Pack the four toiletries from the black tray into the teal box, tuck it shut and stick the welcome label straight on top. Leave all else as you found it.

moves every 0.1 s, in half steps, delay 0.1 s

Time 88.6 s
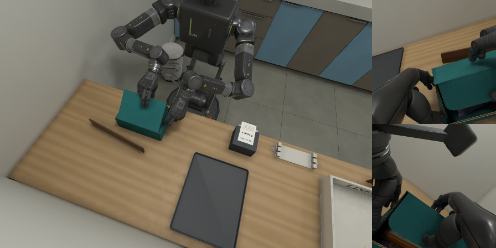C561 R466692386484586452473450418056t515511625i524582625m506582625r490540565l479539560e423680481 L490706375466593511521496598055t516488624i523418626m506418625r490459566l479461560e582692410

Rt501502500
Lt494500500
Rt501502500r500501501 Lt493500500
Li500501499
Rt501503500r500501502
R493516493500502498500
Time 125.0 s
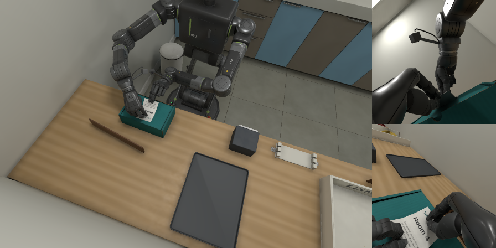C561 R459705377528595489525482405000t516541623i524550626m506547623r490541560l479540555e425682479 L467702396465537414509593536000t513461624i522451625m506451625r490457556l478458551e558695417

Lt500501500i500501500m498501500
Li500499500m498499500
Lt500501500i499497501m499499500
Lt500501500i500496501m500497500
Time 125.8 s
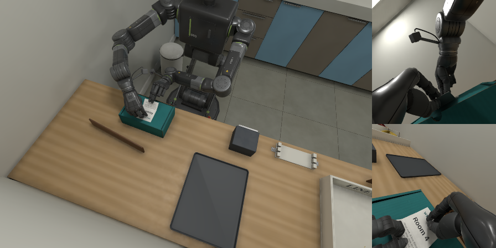C561 R459705377528595490525482405000t516541623i523550626m506547623r490541560l479540555e425682479 L467702396465537414508593536004t512466624i521448626m505446625r490457556l478458551e559695417

Lt504506500i502495500l501501505
Li501499499m501499500r500500504l500500503
Lt504501500r500500502l500500503
Lr500500502
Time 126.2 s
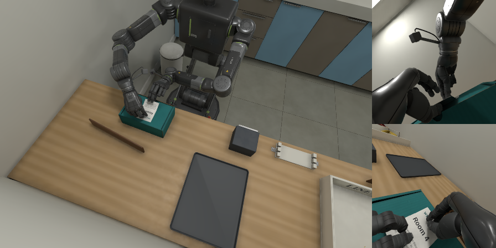C561 R459705377528595490525482405000t516541623i523550626m505547623r490541560l479540555e425682479 L467702396465537414508593536021t514474624i523438626m506438625r490459563l479460557e559694416

Lt504500500
Lr500500502l501500501
Lt504499500r500501501l501500501
hold
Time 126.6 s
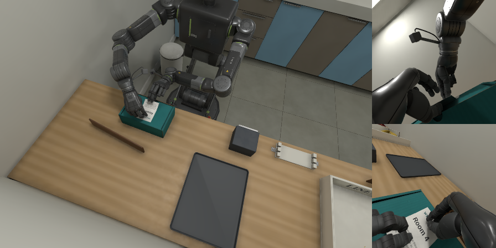C561 R459705377528595490525482405000t516541623i523550626m505547623r490541560l479540555e425682479 L467702396465537414509593536021t515474624i523438625m506438625r490459565l478461558e559694416

Lt504499501l500500501
Lt503499501
L501496506t503499501
L501496510
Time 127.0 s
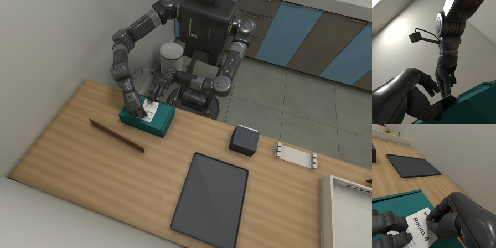C561 R459705377528595490525482405000t516541623i523550626m505547623r490541560l479540555e425682479 L467702396465537414509593536019t516472624i523438625m506438625r490460566l479461559e559694416

Rt500502499i500499499 L504494516
L507492523t501498499e503516506
Rt500505499i500498499m500502502 L512494527t498498499e508528511
Rt501510497i499497498m500499500r500500499 L512496525t497497499e510534513
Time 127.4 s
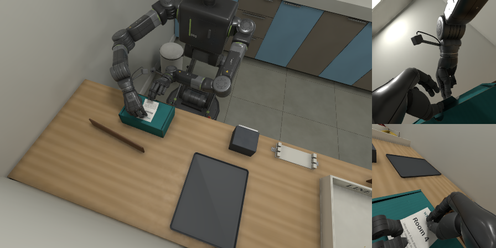C561 R459705377528595490525482405000t516540623i523549625m505547623r490541560l479540555e425682479 L468701399465537414509593536019t518472625i523438625m506438625r490460566l479461560e559696417

Rt501513496i499496498m500498499r500501498l500500498 L511496521t498497500e508528513
Rr500501497 L509498517e505522509
Rt501512496 Le503512506
Rr500501498l500501498 L503498504
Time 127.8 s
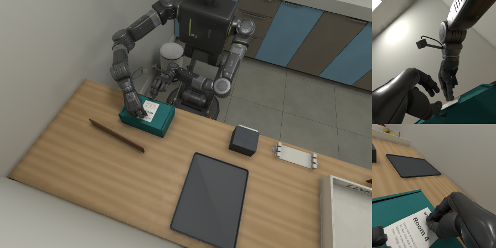C561 R459705377528595490525482405000t516542623i524548625m506547622r490542559l478541553e425682479 L470701403465537414509593536016t515469624i523438625m506438625r490460566l479461560e560701419

Ri498496498r500501498
hold
hold
L521496489505508495500
L541494476511516490500
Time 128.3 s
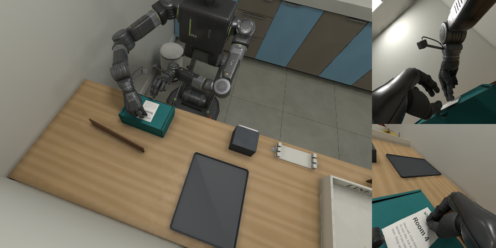C561 R459705377528595490525482405000t515542623i523548625m506547623r490543556l478541551e425682479 L470701404465537414508593536015t515468624i523438625m506438625r490460566l479461560e560702420

Rm500497500 L565492460516524486500e608466454
L574492451520530483500e629450453
L562496440516524486500e618450466
L543504437511516490500e590464483
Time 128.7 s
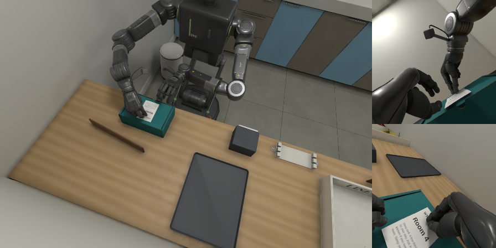C561 R459705377528595489525482405000t515542624i523548625m506547623r490543556l478541551e425682479 L481701397456549425524587543015t515468624i523438625m506438625r490460566l479461560e580696411

L525516452507510495500e556482496
L514526472e531498502
R499508504 L504526489
R501508508 L500520498
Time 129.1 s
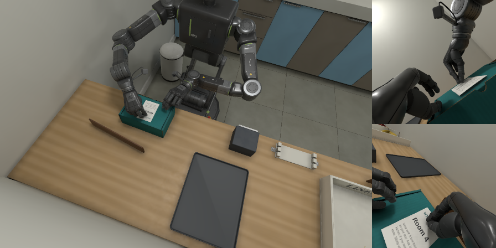C561 R459705377528595490525482405000t515542624i523548625m506546623r490543556l478541551e425681479 L487704387453556432531583546015t515468624i523438625m506438625r490460566l479461560e594691410

R508508525 L500516500t499505501
R517510544m500498499 Lt499508502
R520510556 Lt499511503
R521510558e470504543 Lt499513503
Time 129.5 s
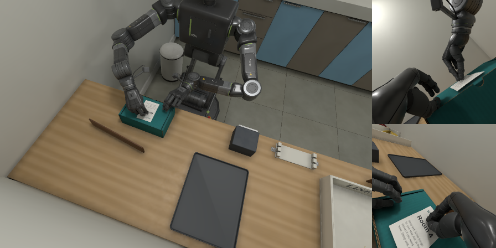C561 R461705382528595489525482405000t515542623i523548625m506547623r490543556l478541551e421683484 L487706387452555432531583546008t516461622i523438625m506438625r490460566l479461560e594692410

R521510560i499495498m500495499e472502541 Lt499515503
R523508557m500497499 Lt499516503
R523508557 Lt499517504
R528508553i498496498m499499499 Lt499518504
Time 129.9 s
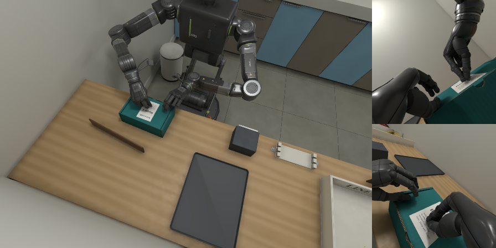C561 R465706393528595489524482405000t516542624i524548625m506546623r490543556l478541551e416684492 L487705386452555432531583546009t515462622i523438625m506438625r490460566l479461560e594692410

R542508526 Lt499519504
R551506492 Lt499520503
R530504459 L502512498502500498500t499521503
R497504436m500499500 Lt499522503
